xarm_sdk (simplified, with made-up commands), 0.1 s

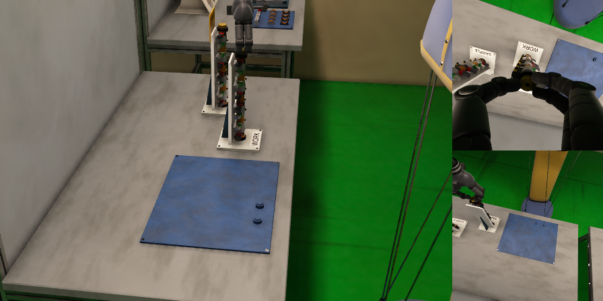R 636 -495 340, 0 0 -100, -10 100 0, 18, tips 0 -23 158, 15 16 161, -15 20 161. Base. Camera 666 1321 1022, 1 -86 -51, -100 -1 0
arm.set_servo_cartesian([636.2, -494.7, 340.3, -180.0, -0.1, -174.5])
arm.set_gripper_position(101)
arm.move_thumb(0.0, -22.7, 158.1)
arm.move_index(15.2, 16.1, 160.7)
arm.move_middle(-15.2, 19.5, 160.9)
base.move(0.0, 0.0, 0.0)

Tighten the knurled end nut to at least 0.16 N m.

arm.set_servo_cartesian([639.5, -495.2, 339.7, -179.8, 0.0, -198.6])
arm.set_gripper_position(18)
arm.move_thumb(0.0, -18.1, 156.0)
arm.move_index(15.2, 10.8, 157.8)
arm.move_middle(-15.2, 11.6, 157.7)
base.move(0.1, -0.1, 0.0)
